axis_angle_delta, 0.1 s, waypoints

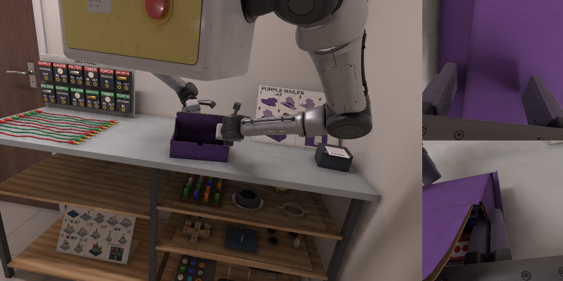R 474 18 105, 80 40 -46, 44 -90 0, 2. L 514 173 105, -44 -60 -67, -65 -31 70, 80. Base. Camera -395 -296 415, 86 38 -34, 43 -90 10

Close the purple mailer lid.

right position: 0.0 0.0 0.0; rotation: 0.83 0.45 -0.32 0.3; gripper: 0.2
left position: -0.3 -0.4 -0.4; rotation: 0.44 -0.44 0.78 0.3
base: 0.0 0.0 0.0
